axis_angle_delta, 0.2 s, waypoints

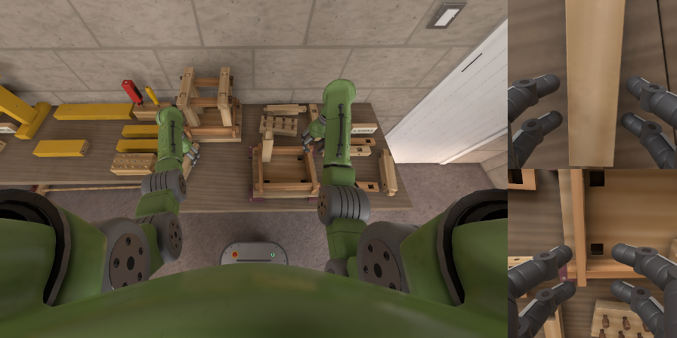R 514 -239 200, -1 0 -100, -3 100 0, 32, tips 18 -24 147, 18 24 146, -18 24 147, -18 -24 147. L 543 323 39, -14 3 -99, 26 97 0, 55, tips 19 36 146, 18 -35 146, -18 -35 146, -18 35 146. Base. Head 0 63. Camera 98 0 819, 45 0 -89, 0 -100 0

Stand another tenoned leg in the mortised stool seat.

right position: 0.0 0.0 0.0; gripper: 3.2; thumb: 0.0 0.0 0.0; index: 0.0 0.0 0.1; middle: 0.0 0.0 0.0; ring: 0.0 0.0 0.0
left position: 0.0 0.0 -1.2; rotation: 0.26 -0.96 0.08 0.2; gripper: 3.4; thumb: 0.0 -0.7 -0.1; index: 0.0 0.9 -0.2; middle: 0.0 0.9 -0.2; ring: 0.0 -0.9 -0.2
base: 0.0 0.0 0.0
